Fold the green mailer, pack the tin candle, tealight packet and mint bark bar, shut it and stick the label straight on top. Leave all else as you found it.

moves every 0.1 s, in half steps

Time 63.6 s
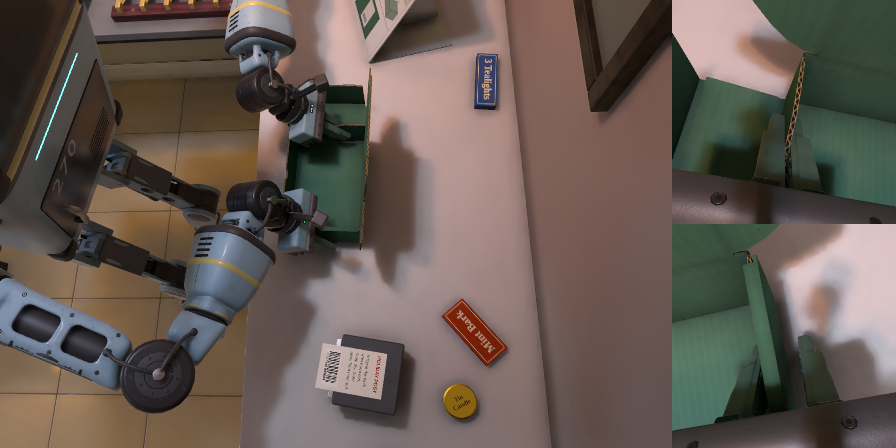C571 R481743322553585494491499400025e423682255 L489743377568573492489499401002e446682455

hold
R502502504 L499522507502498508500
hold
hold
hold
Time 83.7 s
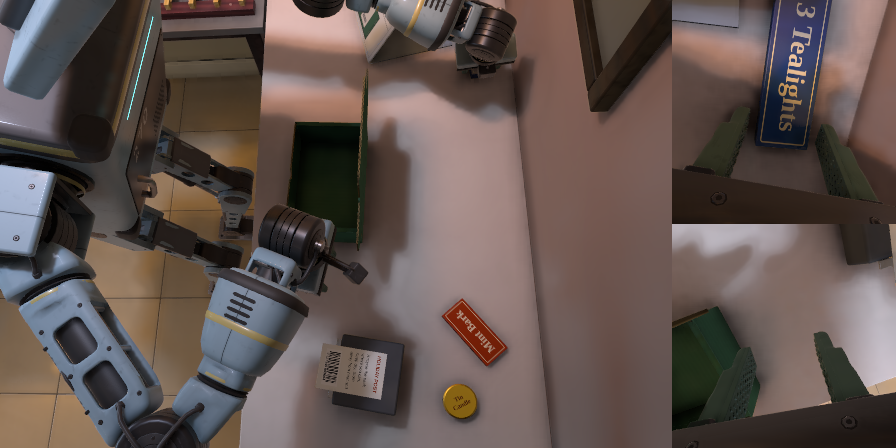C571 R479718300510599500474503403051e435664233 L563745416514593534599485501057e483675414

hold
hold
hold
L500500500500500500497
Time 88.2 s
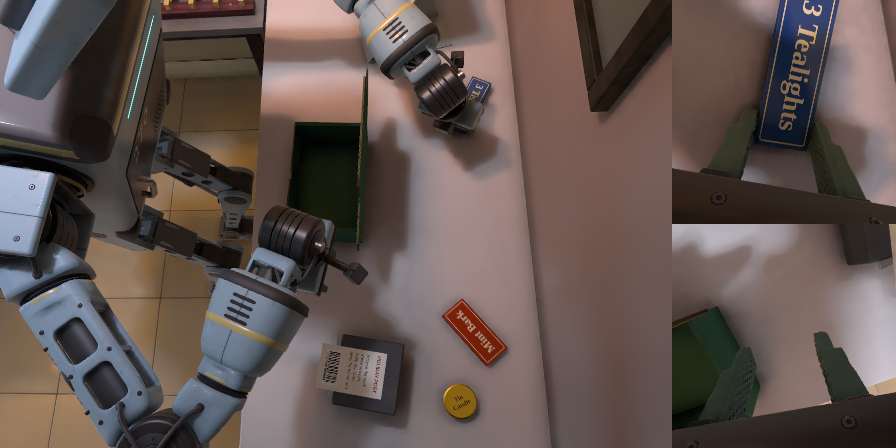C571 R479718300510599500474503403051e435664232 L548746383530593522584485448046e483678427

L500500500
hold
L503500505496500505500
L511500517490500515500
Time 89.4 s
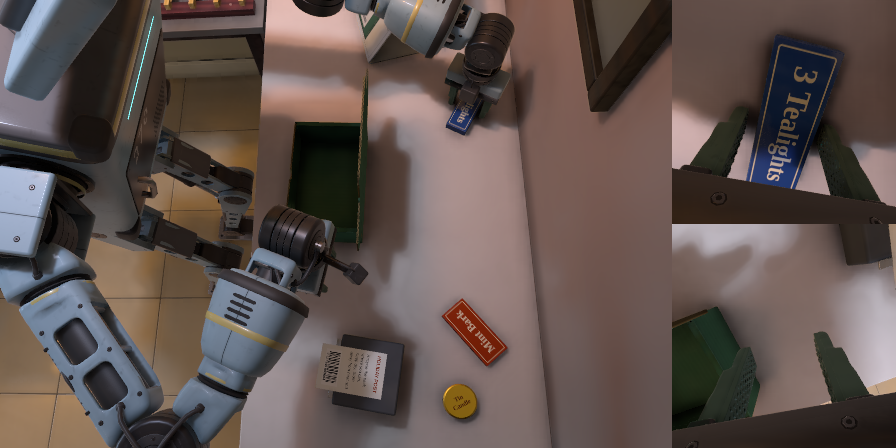C571 R480718299510599500474503403051e435664232 L555748393500600500586500449060e483676417

hold
hold
hold
L500500500502500499497
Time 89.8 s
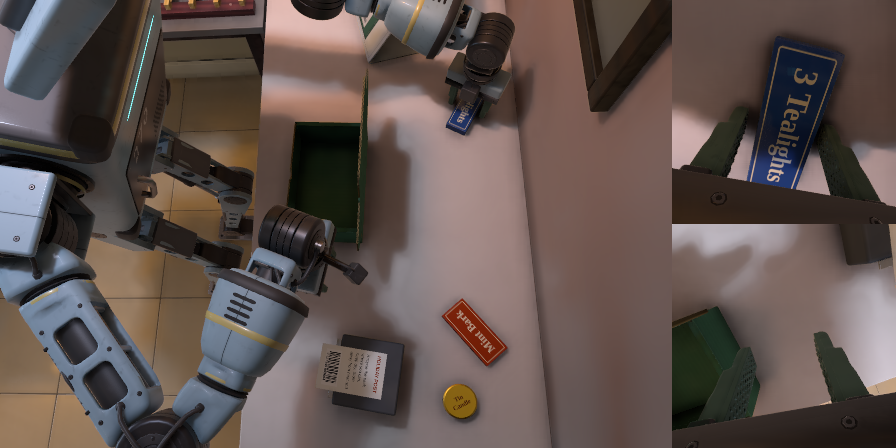C571 R479718300510599500474503403051e435664232 L555748393500600500586500449060e483675415

L500500500500500500496
hold
hold
hold
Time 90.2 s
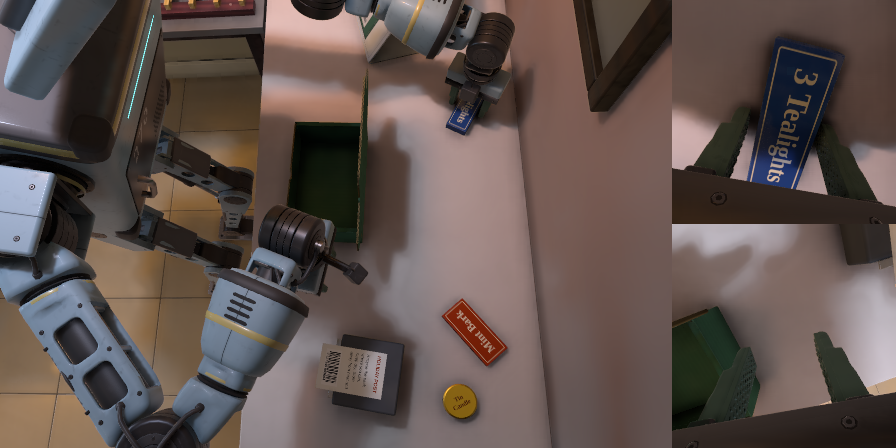C571 R479718300510599500474503403051e435664232 L555748393500600500586500449056e483675415

L500500500500500500497
hold
L500500500500500500497
hold
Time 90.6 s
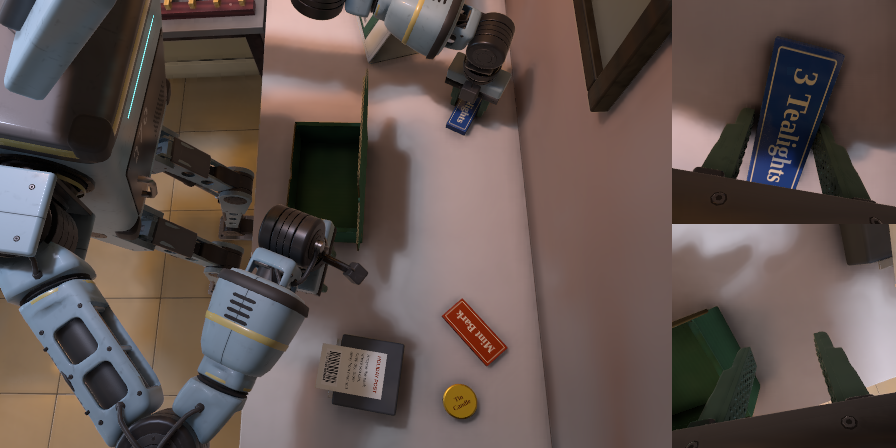C571 R479718300510599500474503403051e435664232 L555748393500600500586500449050e483675414

L500500500500500500497
hold
L500500500500500500497
hold
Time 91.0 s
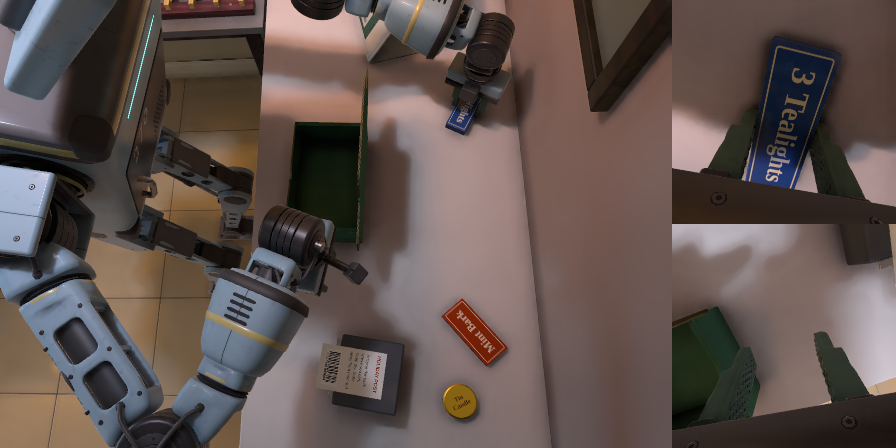C571 R479718300510599500474503403051e435664232 L555748393500600500586500449044e483675414

L500500500500500500497
hold
hold
L500500500500500500496
L500500500500500500509
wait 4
L501462502
L500424504501500497500
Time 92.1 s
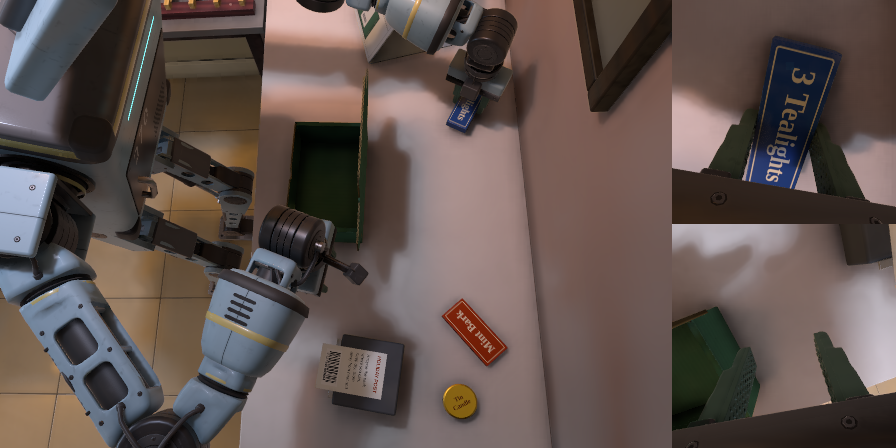C571 R480718299510599500474503403051e435664232 L555742393500600500586500449044e483675418

L494398510e511460585
L482390512500498500500e508452575
L478384514e504452566
L474388514e502456558
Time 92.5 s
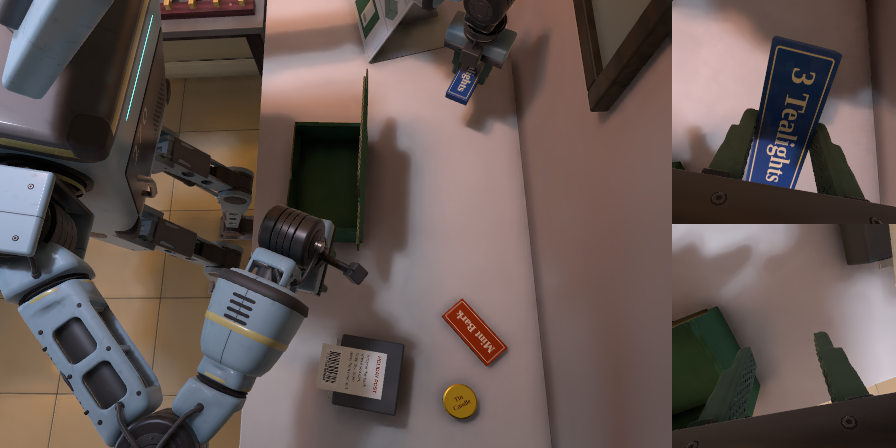C571 R479718300510599500474503403051e434664233 L550719396501600500587499450044e485666435

L467388515e499456553
L458390516e494454553
L447394515500498500500
L435404514
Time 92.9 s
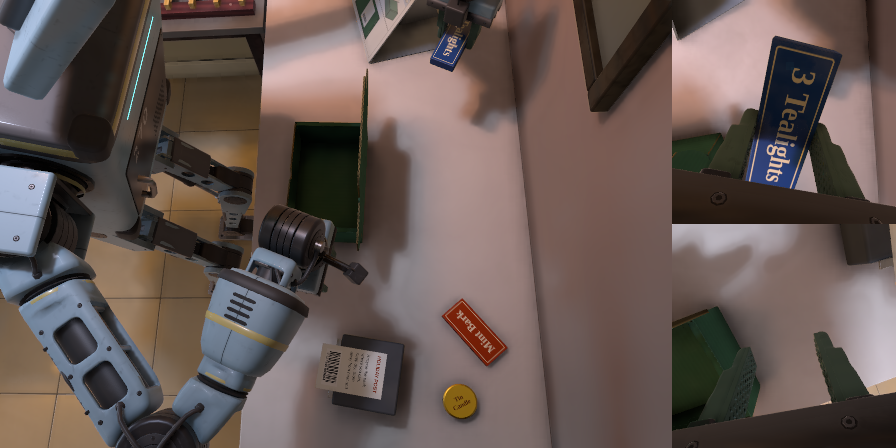C571 R480718300510599500474503403051e434664232 L539696399501600500587499451044e484656448

L423414514501498502500e481458558
L413424511e476438561
L402440507500498500500e471440561
L394456502500496500500e470454555
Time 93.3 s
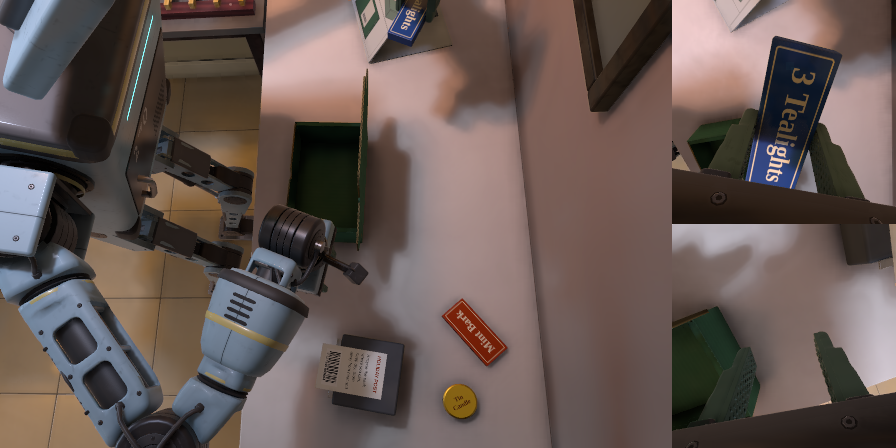C571 R479718300510599500474503403051e434664232 L519681401501600501588499452044e479645462

L389474496499496503500e473472546
L386488491499496503500e477486537
L390504477
L397518460498496501500
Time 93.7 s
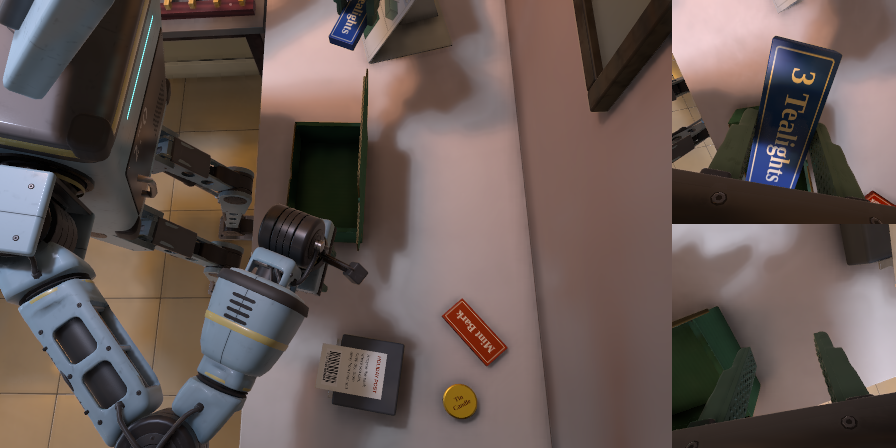C571 R479718300510599500474503403051e434664232 L495680398501600500589499455044e474641469

L412534438
L430544420501498502500
L446552408501498502500
L461558405498498501500
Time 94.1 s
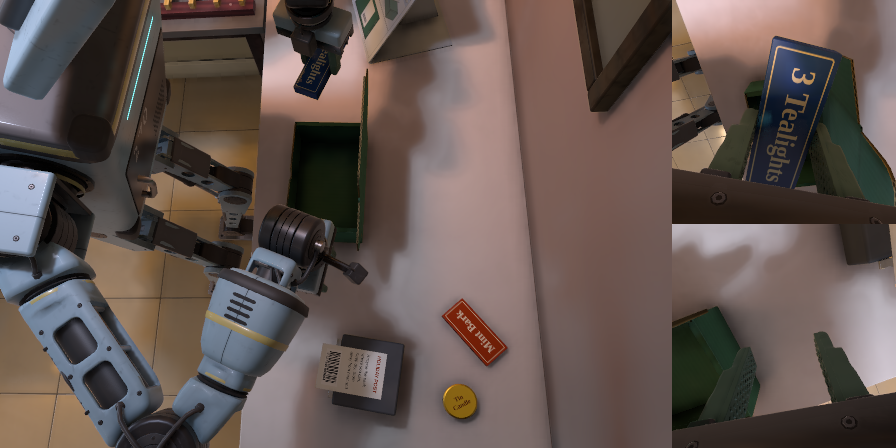C571 R480718300510599500474503403051e435664233 L480690380500600501590500457044e480644458

L472564410e531524418
L479572418498498501500
L489582429
L499590439
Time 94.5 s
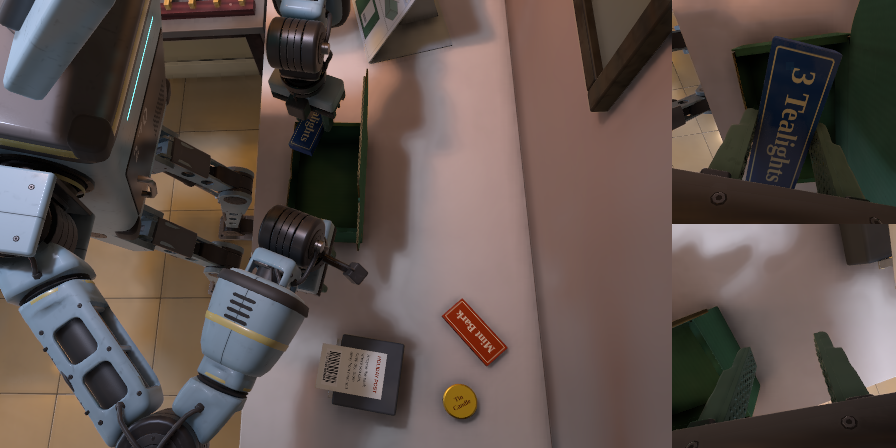C571 R479718300510599500474503403051e435664233 L476708363499600501591501458044e486651440

L506596452e504566452
L510592463
L507558480
L503518494499500498500
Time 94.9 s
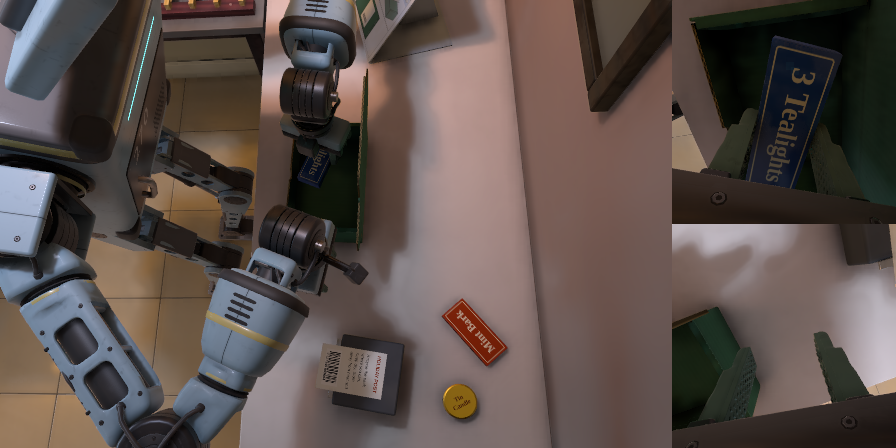C571 R480718300510599500474503403051e435664232 L478723357500600500591500457044e486663432

hold
hold
L501542502
L501584502
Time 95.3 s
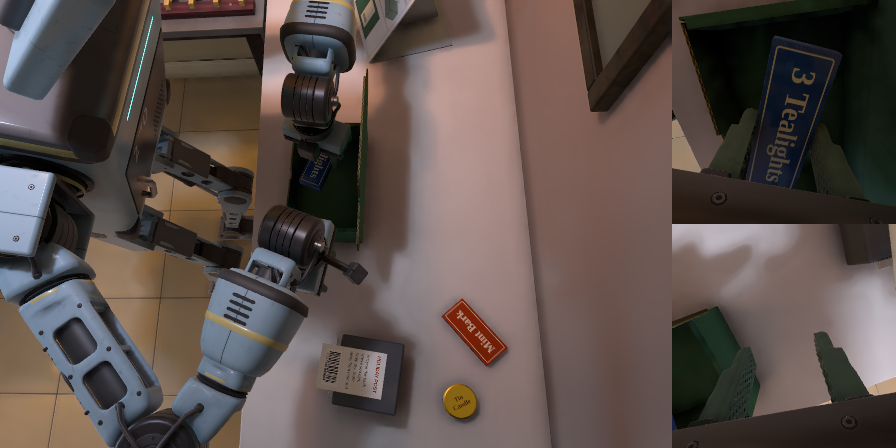C571 R479718300510599500474503403051e435664232 L478729357500600500591500457044e486665432

L500594500
L502584499e490540494
L500566500e493528495
L500546500
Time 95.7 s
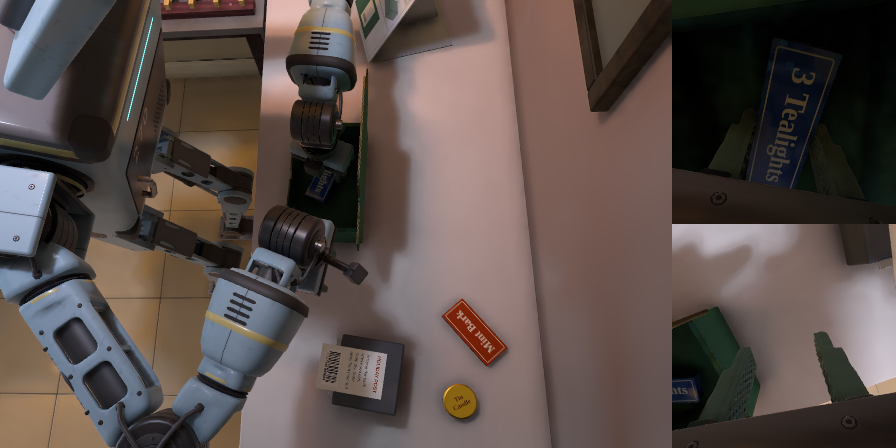C571 R479718300510599500474503403051e435664232 L478746357500600500590500457044e484675431

L500524500
L500506500
hold
hold
L500500500500500500510
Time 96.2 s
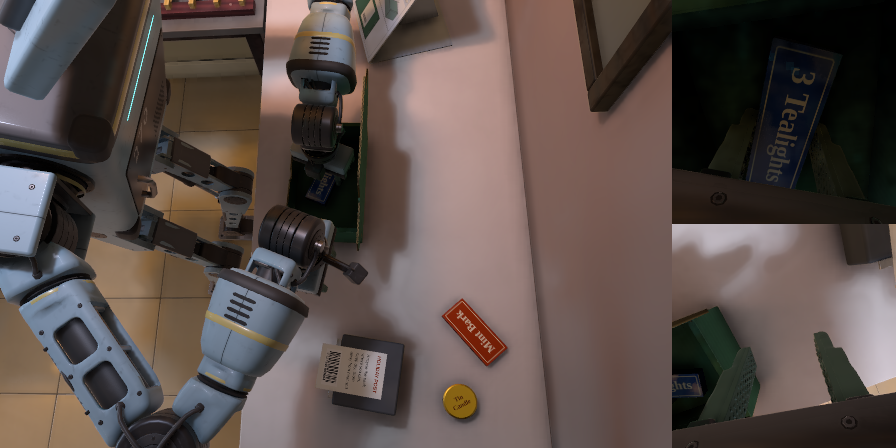C571 R479718300510599500474503403051e435664232 L478748357500600500590500457044e483677431

L500500500500500500508
hold
hold
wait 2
L500496500
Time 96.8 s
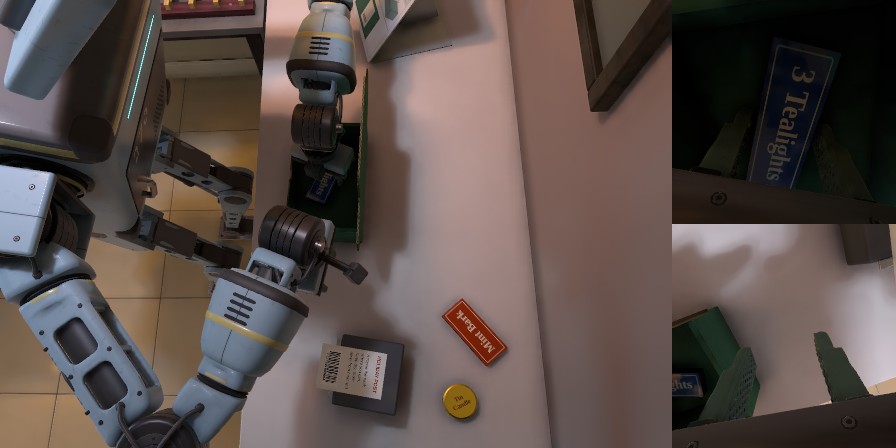C571 R479718300510599500474503403051e435664232 L478748357500600500590500457052e483677431

L500478500
L500456500
L501436502
L501424502e509456504
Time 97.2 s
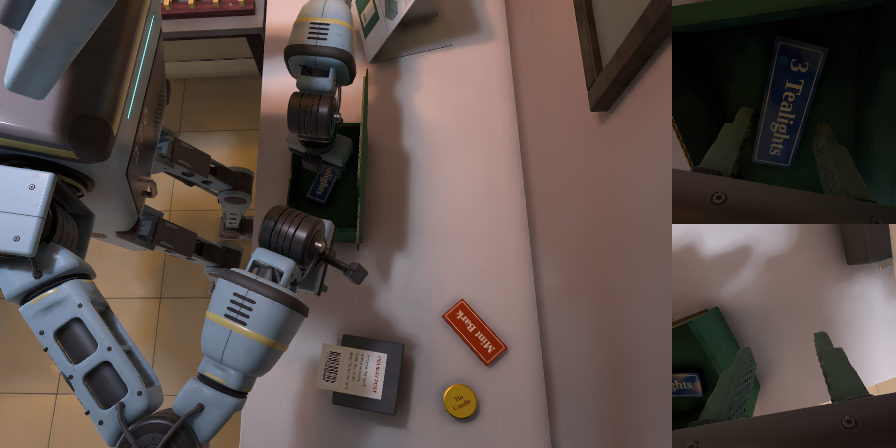C571 R479718300510599500474503403051e435664232 L478737357500600500590500457052e484672432

L500418500e510452502
L500424500e507458501
L500454500
hold
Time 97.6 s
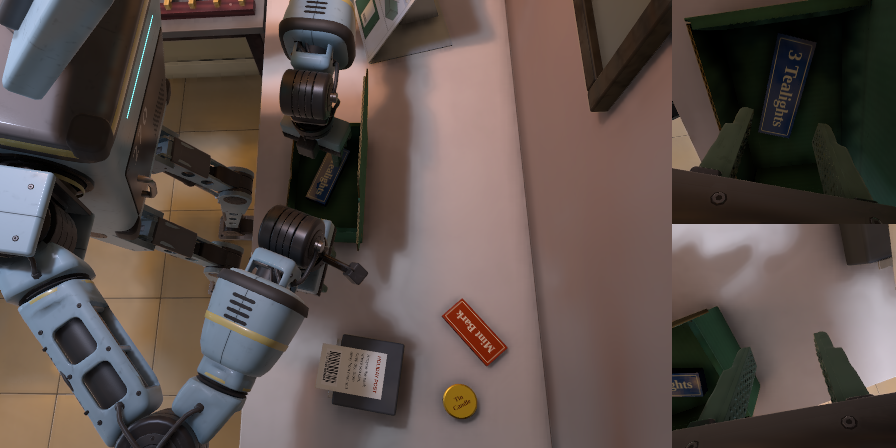C571 R479718300510599500474503403051e434664233 L478724357500600500590500457052e486664433

hold
hold
R491498453499512498504 L499490537500508500495
R488496406497526499510 L498478576500516500490
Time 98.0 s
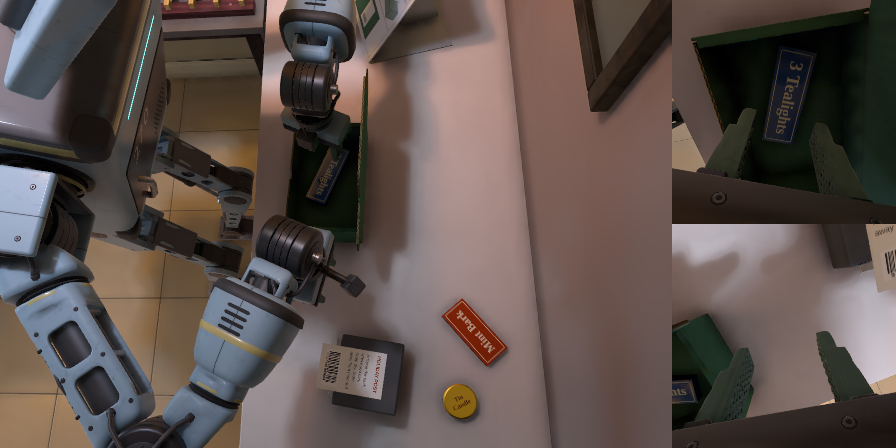C571 R479718292511599499468502405060e431664230 L478723362500600500589500454042e485663436

R520490401497534499500 L496474590500518500500
R560486418496534497504 L498480590500520500496e480478590
R590488440496532497500 L504486591500522500500e473478589
R606494461497528499503 L504488593503522501496e466484589
